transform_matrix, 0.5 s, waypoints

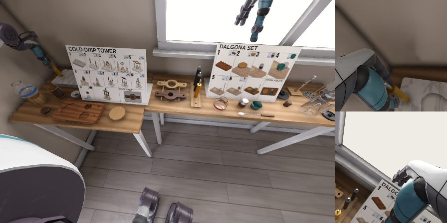R 781 -78 382, -1 1 -100, 94 34 0, 119, tips 21 -14 152, 30 130 154, 6 130 155. L 561 967 131, 1 0 -100, -58 -81 0, 18, tips 22 -31 153, 23 -83 155, 9 -54 83. Base. Camera 219 25 556, 52 19 -83, 35 -94 0
right matrix: -0.339 0.941 -0.008 0.781 0.941 0.339 0.009 -0.078 0.011 -0.004 -1.000 0.382; gripper: 0.119; thumb: 0.021 -0.014 0.152; index: 0.030 0.130 0.154; middle: 0.006 0.130 0.155
left matrix: 0.812 -0.584 0.006 0.561 -0.584 -0.812 -0.005 0.967 0.008 0.000 -1.000 0.131; gripper: 0.018; thumb: 0.022 -0.031 0.153; index: 0.023 -0.083 0.155; middle: 0.009 -0.054 0.083
base: 0.000 0.000 0.000

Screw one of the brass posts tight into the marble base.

right matrix: -0.339 0.941 -0.007 0.781 0.941 0.339 0.010 -0.077 0.012 -0.003 -1.000 0.383
left matrix: 0.963 0.271 0.000 0.560 0.271 -0.963 -0.004 0.964 -0.001 0.004 -1.000 0.129; gripper: 0.017; thumb: 0.021 -0.032 0.153; index: 0.023 -0.084 0.155; middle: 0.009 -0.054 0.091
